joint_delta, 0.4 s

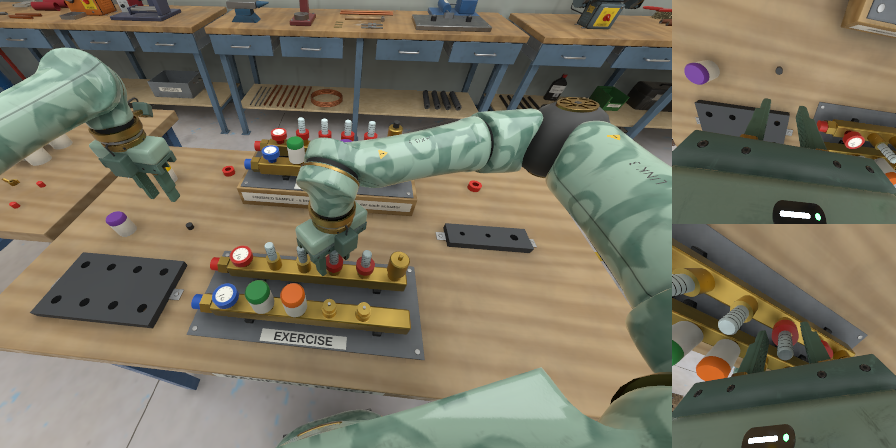R joints 92 27 -96 115 -128 102 31, 389 -75 967, -1 0 -100, 42 -91 0, 45. L joints 91 31 -79 67 122 -117 -129, 594 235 1024, 1 1 -100, -40 -92 -1, 37. Torso joints 350. Base. Head -14 50. Camera 137 -18 1382, 62 -15 -77, -24 -97 0

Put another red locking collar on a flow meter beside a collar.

R546519529520530536505500 L500500500500500500501500 B500500500
